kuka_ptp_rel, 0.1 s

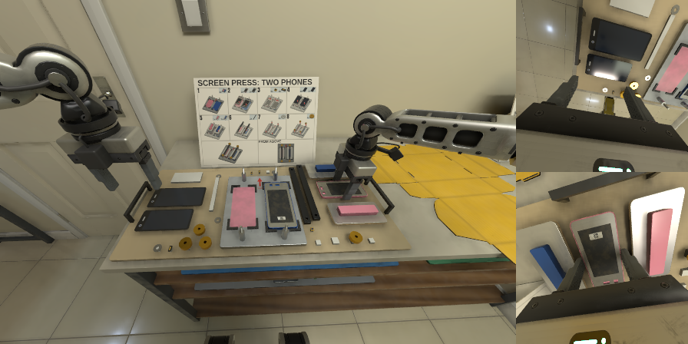R joints 95 51 -105 93 -87 79 -49, 477 -267 852, 0 0 -100, -100 -1 0, 65. L joints 119 60 -110 115 -75 89 -127, 390 254 968, 0 0 -100, 1 -100 0, 83. Torso joints 349. Base. Camera 124 -3 1230, 75 -2 -66, -3 -100 0

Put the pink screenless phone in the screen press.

R: PTP_REL {A1 2.45, A2 -0.20, A3 -0.38, A4 0.31, A5 1.64, A6 1.43, A7 0.47}
R: GRIP(61.0)
L: PTP_REL {A1 -0.01, A2 -0.05, A3 0.00, A4 -0.07, A5 0.02, A6 0.01, A7 -0.02}
